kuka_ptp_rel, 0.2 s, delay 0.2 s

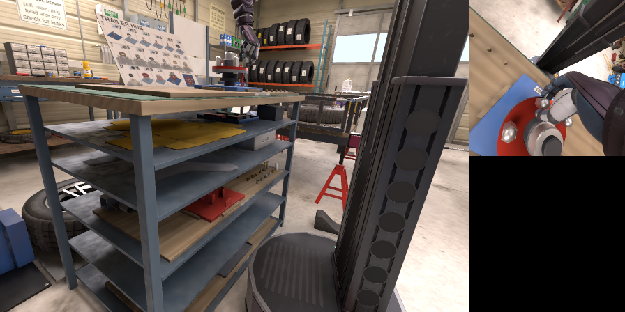R joints 77 45 -119 103 87 -60 -108, 383 -185 985, 36 -10 -93, -89 24 -38, 26, tips 13 20 104, 20 59 105, 5 58 105, -8 33 55, -18 33 49. Torso joints 893. Base. Camera 131 707 891, 28 -91 -30, -95 -31 5

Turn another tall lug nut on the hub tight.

PTP_REL {A1 0.50, A2 -0.49, A3 -0.98, A4 1.13, A5 -2.96, A6 -1.52, A7 -8.06}
GRIP(14.1)
SET_thumb({thumb_x 0.5, thumb_y 4.8, thumb_z -0.5})
SET_index({index_x -0.5, index_y -2.1, index_z -0.9})
SET_middle({middle_x -0.2, middle_y -1.3, middle_z -0.9})
SET_ring({ring_x 0.0, ring_y 1.0, ring_z 0.0})
